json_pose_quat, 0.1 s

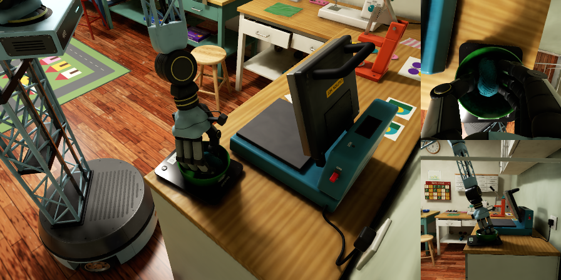R 562 -428 61, 22 -28 -94, -65 -76 8, 39, tips 0 -35 176, 30 22 178, 0 27 178, -30 23 179. Camera 504 -961 668, 9 71 -70, 99 -14 -1
{"arm": {"position": [0.562, -0.428, 0.061], "rotation": [0.096, 0.925, -0.335, 0.151], "gripper": 0.039, "thumb": [0.000, -0.035, 0.176], "index": [0.030, 0.022, 0.178], "middle": [0.000, 0.027, 0.178], "ring": [-0.030, 0.023, 0.179]}}

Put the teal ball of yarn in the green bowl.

{"arm": {"position": [0.562, -0.428, 0.058], "rotation": [0.096, 0.925, -0.334, 0.151], "gripper": 0.024, "thumb": [0.000, -0.032, 0.176], "middle": [0.000, 0.023, 0.178], "ring": [-0.030, 0.022, 0.178]}}
